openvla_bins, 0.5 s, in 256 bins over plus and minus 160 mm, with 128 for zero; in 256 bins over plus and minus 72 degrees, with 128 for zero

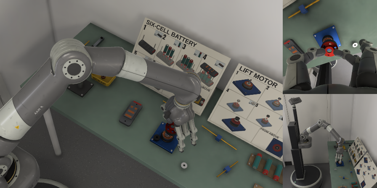R 129 131 1241, -9 57 81, 54 71 -45, 22, tips 0 -25 159, 30 98 175, 0 21 160, -30 96 176. Camera 1984, 10 -57 -81

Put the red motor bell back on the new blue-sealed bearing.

123 130 136 128 128 128 13 128 128 128 128 124 129 128 128 128 128 128 128
